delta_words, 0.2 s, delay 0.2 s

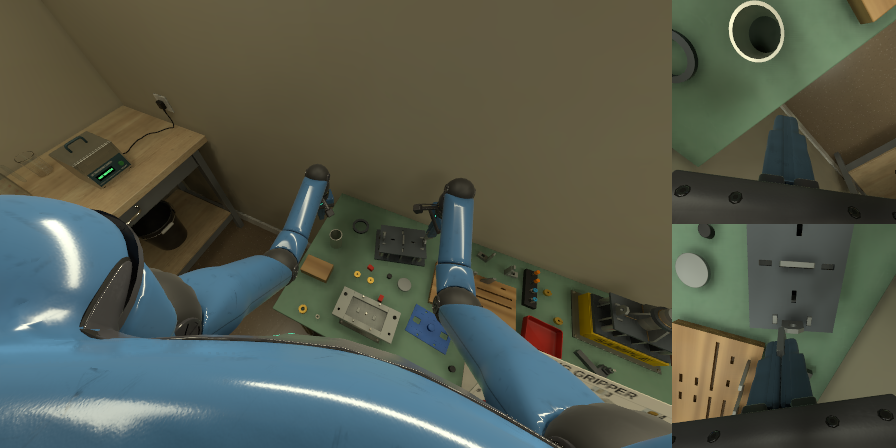R 341 739 424, -1 100 -2, -8 2 100, 5. L -58 783 530, 0 100 1, -97 0 -26, 0. Base. Camera 902, 0 85 53, 100 0 0

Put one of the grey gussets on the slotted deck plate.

R left 32 down 17 away 14 tipaway 1 cw 14 close 5 L right 0 B500500500
